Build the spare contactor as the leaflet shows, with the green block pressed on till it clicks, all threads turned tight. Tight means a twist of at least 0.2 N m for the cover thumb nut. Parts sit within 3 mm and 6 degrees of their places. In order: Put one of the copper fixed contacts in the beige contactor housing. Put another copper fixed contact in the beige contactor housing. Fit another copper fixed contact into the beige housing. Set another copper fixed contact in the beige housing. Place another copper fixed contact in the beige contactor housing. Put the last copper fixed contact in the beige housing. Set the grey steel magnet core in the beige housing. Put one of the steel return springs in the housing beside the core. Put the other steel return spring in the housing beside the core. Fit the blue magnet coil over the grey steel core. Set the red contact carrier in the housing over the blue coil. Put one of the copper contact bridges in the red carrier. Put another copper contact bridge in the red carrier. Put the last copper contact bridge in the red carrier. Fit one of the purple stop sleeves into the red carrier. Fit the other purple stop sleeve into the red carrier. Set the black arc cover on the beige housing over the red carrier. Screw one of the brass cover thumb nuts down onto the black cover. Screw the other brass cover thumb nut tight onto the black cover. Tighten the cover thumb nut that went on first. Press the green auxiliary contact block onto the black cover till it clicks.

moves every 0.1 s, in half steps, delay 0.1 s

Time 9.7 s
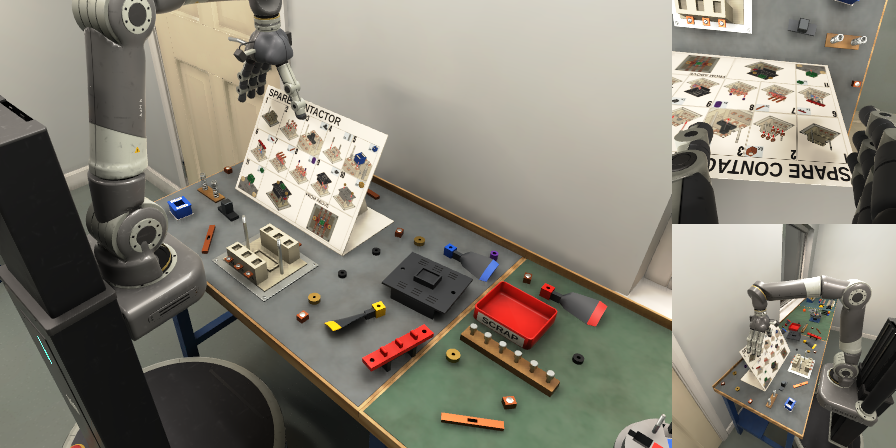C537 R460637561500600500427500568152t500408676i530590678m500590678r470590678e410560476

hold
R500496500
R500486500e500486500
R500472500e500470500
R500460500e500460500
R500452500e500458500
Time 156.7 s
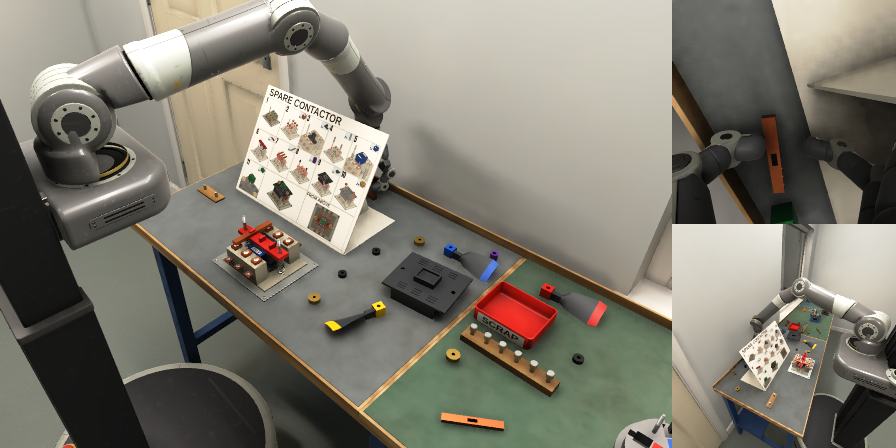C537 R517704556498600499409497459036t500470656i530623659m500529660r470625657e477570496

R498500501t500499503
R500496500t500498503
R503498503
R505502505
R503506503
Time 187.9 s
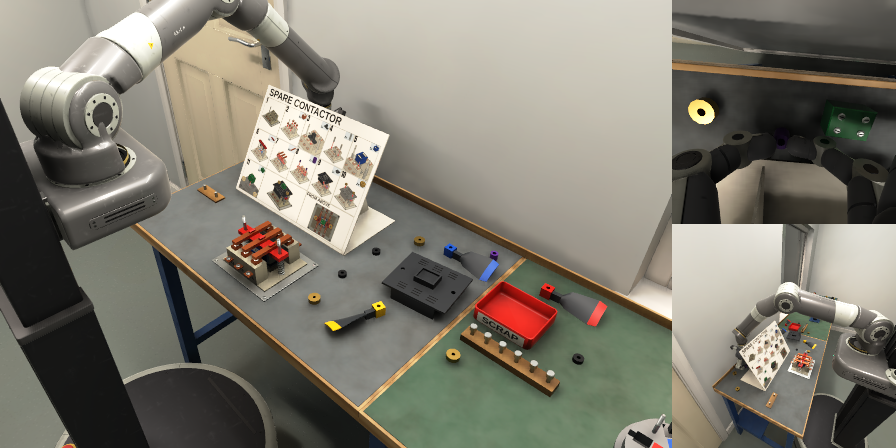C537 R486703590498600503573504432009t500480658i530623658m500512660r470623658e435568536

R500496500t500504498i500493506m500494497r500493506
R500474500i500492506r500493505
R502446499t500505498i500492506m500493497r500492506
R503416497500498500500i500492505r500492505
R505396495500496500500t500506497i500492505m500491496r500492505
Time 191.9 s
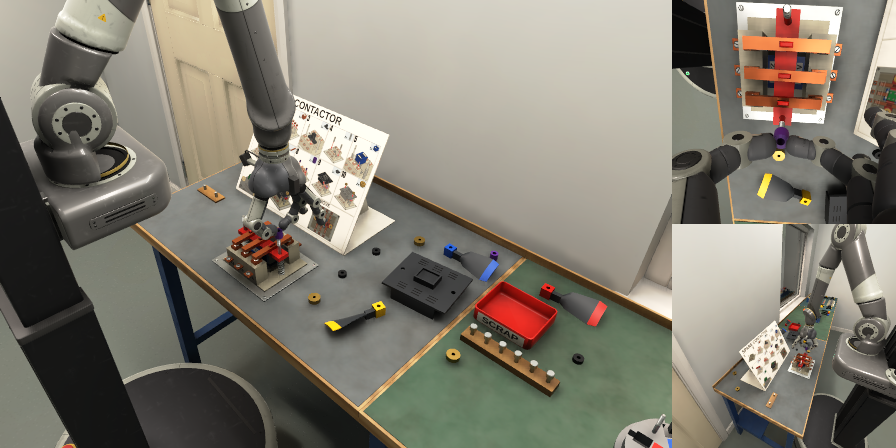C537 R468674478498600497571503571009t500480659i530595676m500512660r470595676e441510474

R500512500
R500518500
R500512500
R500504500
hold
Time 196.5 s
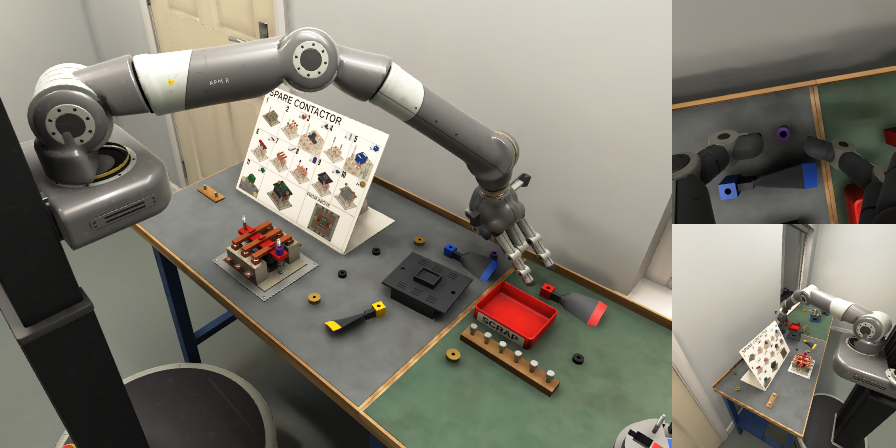C537 R590696490524595520554504416040t500467658i530625657m500531661r470624657e487582477

hold
R500500500499500498500
hold
hold
R498512501t500505500m500495500
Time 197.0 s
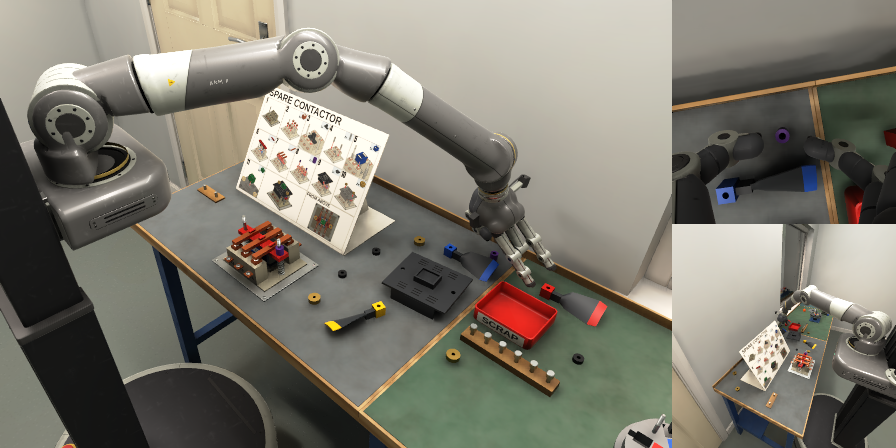C537 R590696490525595520554503416040t500467658i530625657m500531661r470624657e487582477

R498524501t500506500
R500528500m500494500
R500524500m500494500
R500518500t500503500m500494500
R500512500m500494500
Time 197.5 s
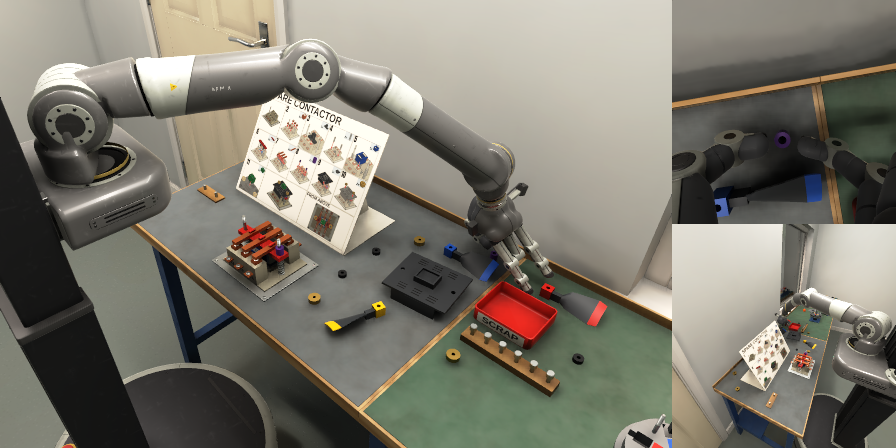C537 R590702490525595520554503416027t500473658i530625657m500523661r470624657e487587476

Rt500503499m500494499
R500500500t500504499m500494499
Rt500504500m500495500
Rt500504500m500495500
Rt500504500m500495500
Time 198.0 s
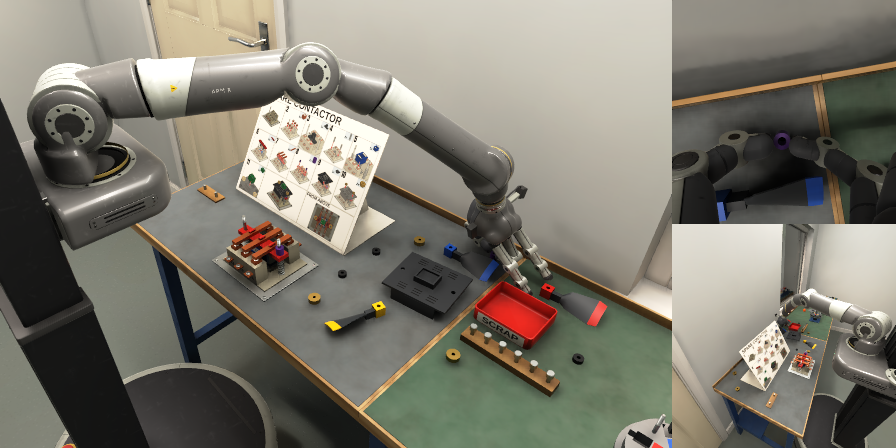C537 R590703490525595520554503416013t500478658i530625657m500514660r470624657e487588476

Rt500505499m500495500
Rt500501499m500499499
Rt500502498i500498502m500496497r500497503
Ri500496504r500493506
Rt500503499i500494505m500494498r500493506
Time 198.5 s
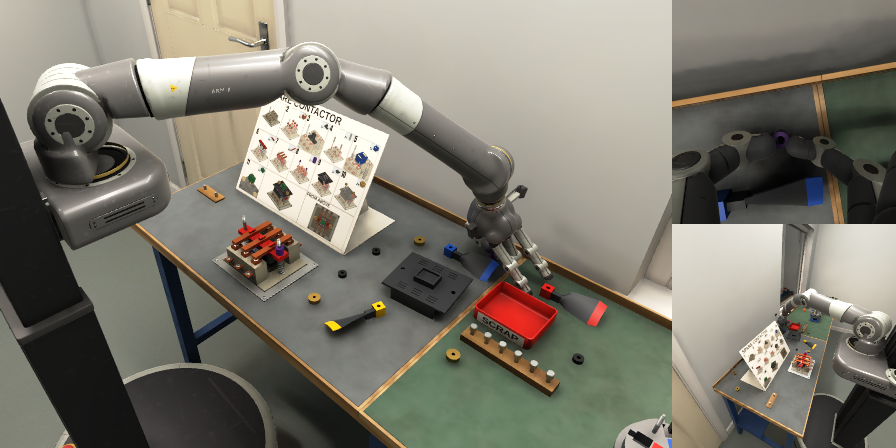C537 R590703490525595520554503416010t500479658i530623659m500512660r470622659e487588476

R498496501500498500500t500504499i500494505m500494498r500494505
R494478502500496500500t500505498i500494505m500493497r500493506
R487454504500492500500t500506497i500493505m500492496r500493506
R459436510500474500500
R428428516500456500500t500507497i500495503m500490495
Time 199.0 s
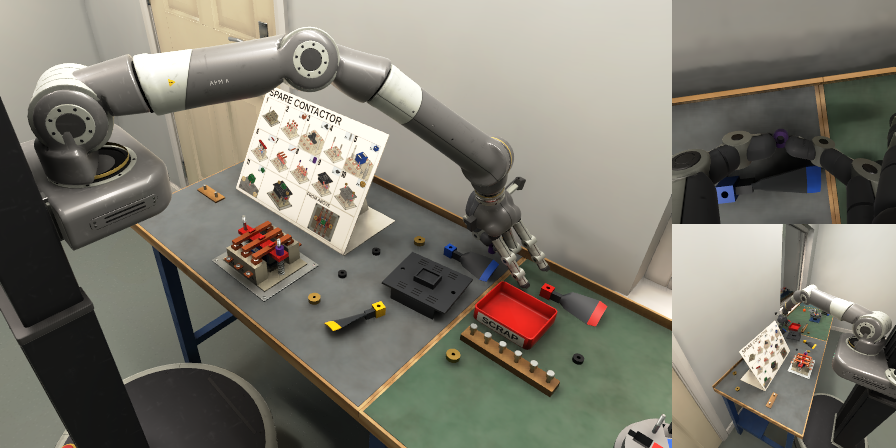C537 R588696491524595521559503419009t500480658i530614666m500512660r470614666e487582477

R404432515501450502500i500492505r500498501
R393442512501450502500t500507496i500492505m500489494r500499501
R388452507501452502500i500492505r500499500
R385456499499458504500i500493504r500501499
R382460494499462504500i500494503r500499500
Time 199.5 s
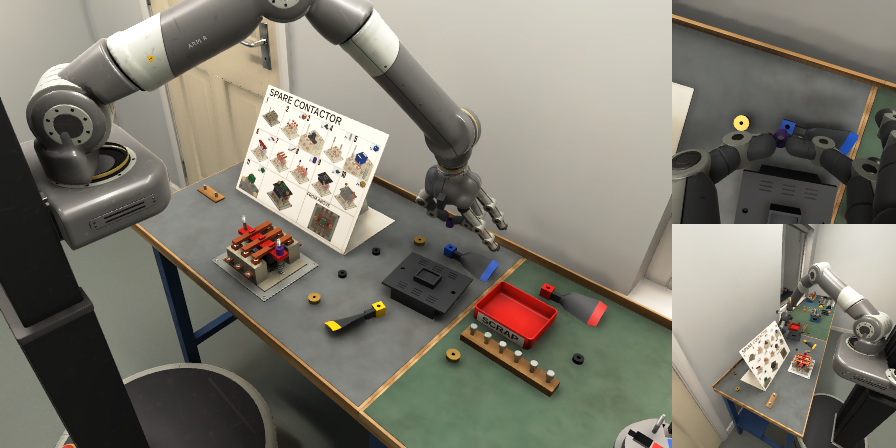C537 R560680494514595529588502453009t500480659i530603672m500512660r470607670e479550472

R381464492501464504500r500495503
R383466490501464502500i500497501r500494503
R382468488499466502500i500497501r500494503
R380470488499464504500i500496501r500496502
R381472490499464504500r500495502
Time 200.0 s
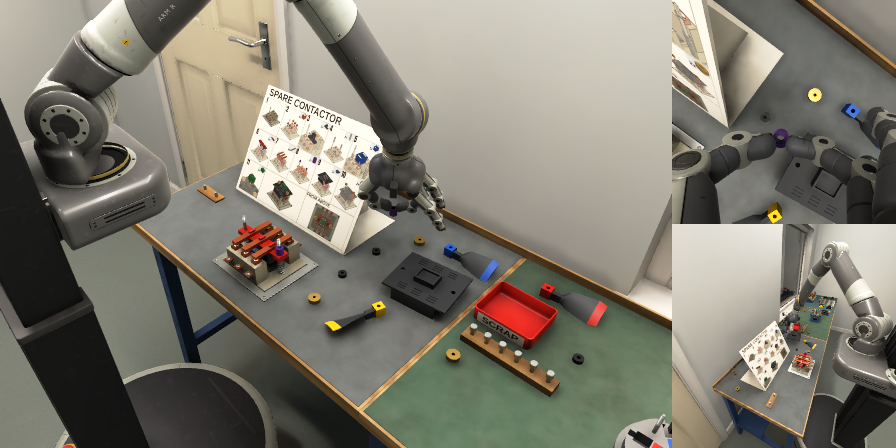C537 R527670491503595532599502485009t500480659i530597675m500512660r470601674e466528464

R379474493499462504500
R380476495501460502500r500496502
R382478500501458502500
R385482504499456504500
R385490512499452504500
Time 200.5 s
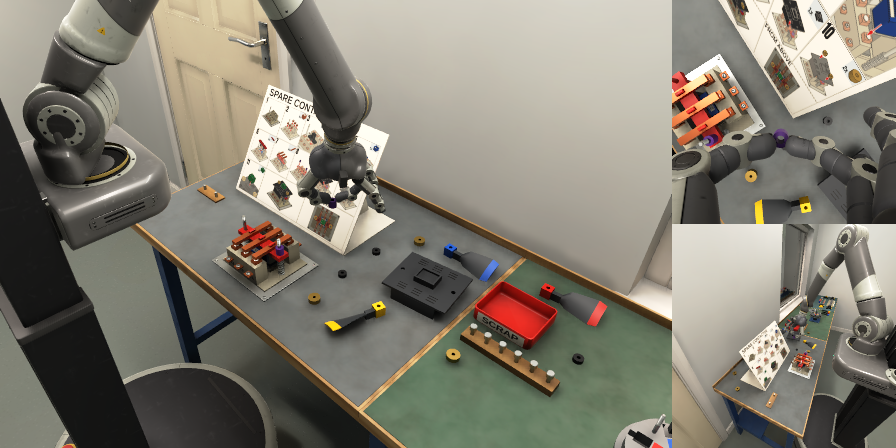C537 R491662490490595530596502526009t500480659i530594676m500512660r470596676e449512458

R383496521499448502500
R380504526499444502500
R383512529499444502500
R392522529501448502500
R403528525501452502500
